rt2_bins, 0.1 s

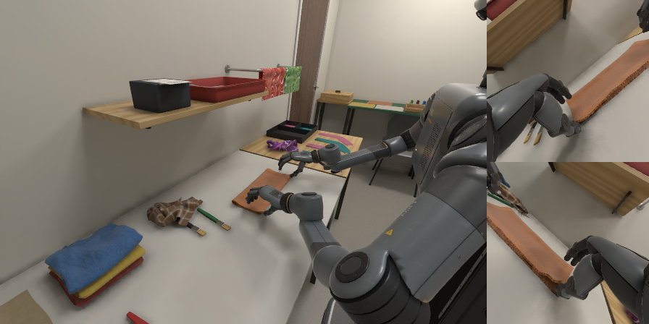R 558 -225 821, 50 17 -85, 80 29 53, 52, tips 17 13 124, 27 81 124, 6 81 124, -16 81 121. L 541 87 822, 52 -11 -85, -83 18 -53, 52, tips 17 -12 124, 27 -81 125, 6 -81 124, -16 -81 121. Base. Camera 262 688 1317, 46 -77 -43, -85 -52 2

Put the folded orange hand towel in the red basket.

0 128 128 129 128 128 128 118 128 128 128 128 128 128 128 128 128 128 128 128 127 128 129 128 128 128 115 128 128 128 128 128 128 128 128 128 128 128 128 128 128 128
